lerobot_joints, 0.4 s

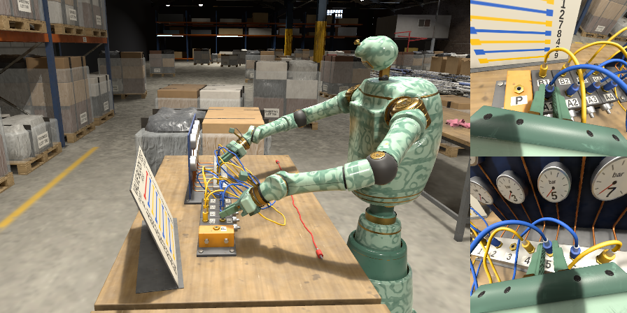R joints 65 38 -72 77 49 -35 42, 692 -202 93, 78 29 -56, 36 -93 0, 15. L joints 65 52 -75 74 74 -22 14, 676 339 92, 79 -27 -55, -32 -95 2, 15. Torso joints 359. Base. Camera 688 1447 610, -4 -96 -28, -100 4 1
{"right_j1.pos": 64.8, "right_j2.pos": 37.9, "right_j3.pos": -72.4, "right_j4.pos": 76.9, "right_j5.pos": 48.6, "right_j6.pos": -34.8, "right_j7.pos": 42.1, "right_grip.pos": 14, "left_j1.pos": 64.7, "left_j2.pos": 52.2, "left_j3.pos": -74.5, "left_j4.pos": 74.3, "left_j5.pos": 73.9, "left_j6.pos": -22.2, "left_j7.pos": 13.9, "left_grip.pos": 14, "t1.pos": 359.2, "forward.pos": 0.0, "left.pos": 0.0, "turn_left.pos": 0.0}

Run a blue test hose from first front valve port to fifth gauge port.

{"right_j1.pos": 64.0, "right_j2.pos": 36.5, "right_j3.pos": -73.0, "right_j4.pos": 73.9, "right_j5.pos": 48.3, "right_j6.pos": -32.7, "right_j7.pos": 40.6, "right_grip.pos": 0, "left_j1.pos": 64.0, "left_j2.pos": 50.7, "left_j3.pos": -75.2, "left_j4.pos": 71.5, "left_j5.pos": 75.1, "left_j6.pos": -20.4, "left_j7.pos": 11.1, "left_grip.pos": 0, "t1.pos": 358.7, "forward.pos": -0.1, "left.pos": 0.0, "turn_left.pos": 0.0}
